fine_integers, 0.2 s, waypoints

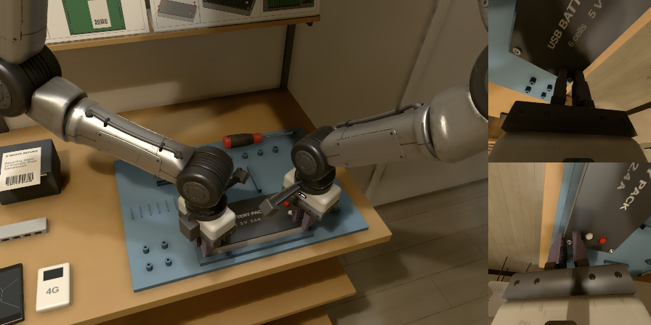R -74 -83 61, 0 0 -100, 89 46 0, 14. L -76 116 61, 0 1 -100, -90 -43 0, 13. Base. Camera -503 213 688, 67 -25 -69, -31 -95 4
-7415,-8335,6111,16298,26817,-22,1382,-7620,11558,6100,-26511,16778,55,1278,0,0,0

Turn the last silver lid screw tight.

-7388,-8294,6352,9906,29775,4,1273,-7654,11223,6402,-29704,10400,11,1278,-70,-67,4
